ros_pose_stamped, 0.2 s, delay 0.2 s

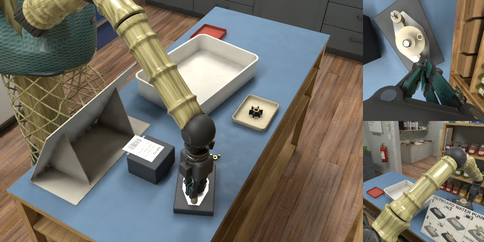R 737 -768 88, -1 0 -100, 75 -66 -1, 3. Base. Camera 799 -1484 989, -11 74 -67, 99 14 0
pose: {position: {x: 0.7366, y: -0.7680, z: 0.0880}, orientation: {x: -0.912, y: -0.410, z: 0.005, w: 0.002}}
gripper: {position: 0.0032}
base: {forward: 0.0000, left: 0.0000, turn_left: 0.000}

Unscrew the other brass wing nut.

pose: {position: {x: 0.7356, y: -0.7678, z: 0.0881}, orientation: {x: -0.709, y: -0.705, z: -0.001, w: 0.003}}
gripper: {position: 0.0000}
base: {forward: 0.0001, left: 0.0000, turn_left: 0.000}
